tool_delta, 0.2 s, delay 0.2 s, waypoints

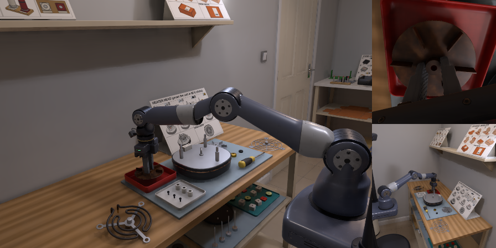R -179 506 976, -1 100 0, 39 0 92, 21. Base. Camera 571, -2 31 95, 100 5 0

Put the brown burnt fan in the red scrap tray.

R500504504499500500479 B500500500
